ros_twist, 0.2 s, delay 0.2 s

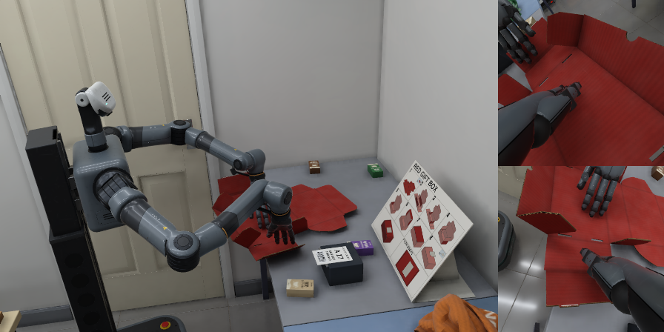R 533 -352 847, -27 -38 -88, 50 73 -47, 27, tips 58 103 74, 33 140 101, 6 153 101, -22 144 97. L 589 -19 811, 5 37 -93, 8 93 37, 28, tips 58 -103 74, 33 -142 97, 6 -153 100, -22 -144 97. Base. Camera 75 -1518 1770, 28 86 -43, 93 -35 -8

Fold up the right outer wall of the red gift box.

right_twist: {linear: {x: -0.049, y: -0.020, z: -0.055}, angular: {x: 0.00, y: 0.00, z: 0.00}}
right_gripper: {position: 0.027}
right_thumb: {thumb_x: 0.000, thumb_y: 0.000, thumb_z: 0.000}
right_index: {index_x: 0.000, index_y: 0.000, index_z: 0.000}
right_middle: {middle_x: 0.000, middle_y: 0.000, middle_z: 0.000}
right_ring: {ring_x: 0.000, ring_y: 0.000, ring_z: 0.000}
left_twist: {linear: {x: 0.001, y: -0.013, z: 0.043}, angular: {x: 0.00, y: 0.00, z: 0.00}}
left_gripper: {position: 0.010}
left_thumb: {thumb_x: 0.000, thumb_y: 0.000, thumb_z: 0.000}
left_index: {index_x: 0.000, index_y: 0.000, index_z: 0.000}
left_middle: {middle_x: 0.000, middle_y: 0.002, middle_z: 0.007}
left_ring: {ring_x: 0.000, ring_y: 0.000, ring_z: 0.000}
cmd_vel: {linear: {x: 0.000, y: 0.000}, angular: {z: 0.00}}
